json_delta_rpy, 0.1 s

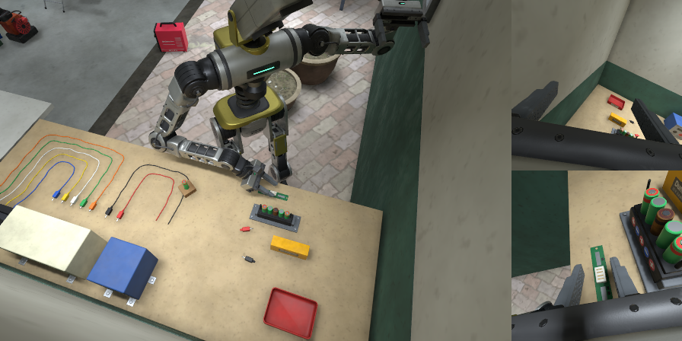R 345 -78 43, 52 56 -64, 73 -68 -1, 40. L 330 314 537, 89 -41 -22, -40 -91 9, 110. Base. Camera 813 -348 1053, -48 21 -85, 43 90 -2

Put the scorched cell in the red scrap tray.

{"right": {"position": {"x": 4.1, "y": -5.7, "z": 20.4}, "rotation": {"roll": -0.2, "pitch": 0.1, "yaw": 0.1}}}
